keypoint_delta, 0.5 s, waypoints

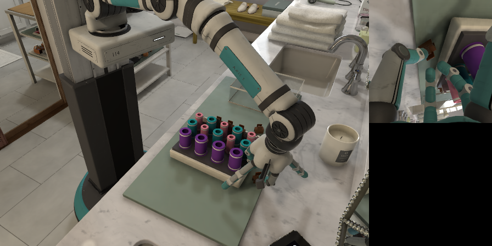R 212 611 557, -4 95 32, -16 -32 93, 24, tips 0 -20 146, 112 -36 129, 12 16 146, -12 16 146, -112 -36 130. Base. Camera 672, 0 62 78, 100 0 0

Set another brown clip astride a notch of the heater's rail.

R499519500500497509503503491t500505500i500500501m498497500r503496500l499499499 B500500500
